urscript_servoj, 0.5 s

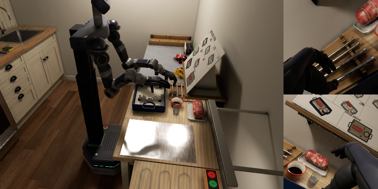R joints -31 14 59 126 30 -80 -25, 482 -236 222, 47 21 -85, 87 3 49, 96, tips 15 -12 123, 21 106 124, 4 106 125, -13 107 122, -28 104 102. L joints 14 25 -46 89 -10 -62 35, 581 63 70, 25 -1 -97, -97 4 -25, 19, tips 15 -30 124, 23 -64 125, 6 -64 125, -10 -40 66, -21 -39 59. Torso joints 659. Base. Camera 455 -1374 961, -7 82 -57, 100 9 1
servoj([-0.5417, 0.2443, 1.0366, 2.1995, 0.5262, -1.3916, -0.4349]) # right
rq_move(0) # right
set_thumb([0.015, -0.012, 0.123]) # right
set_index([0.021, 0.106, 0.124]) # right
set_middle([0.004, 0.106, 0.125]) # right
set_ring([-0.013, 0.107, 0.122]) # right
set_little([-0.028, 0.104, 0.102]) # right
servoj([0.2413, 0.4369, -0.8041, 1.5492, -0.1722, -1.0803, 0.6193]) # left
rq_move(204) # left
set_thumb([0.015, -0.030, 0.124]) # left
set_index([0.023, -0.064, 0.125]) # left
set_middle([0.006, -0.064, 0.125]) # left
set_ring([-0.010, -0.040, 0.066]) # left
set_little([-0.021, -0.039, 0.059]) # left
set_torso([0.659])
set_base([0.000, 0.000, 0.0000])

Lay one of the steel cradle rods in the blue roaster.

servoj([0.2308, 0.4199, -0.7996, 1.4302, -0.2065, -0.9555, 0.6557]) # left
rq_move(205) # left
set_index([0.023, -0.063, 0.125]) # left
set_base([0.000, 0.000, -0.0001])
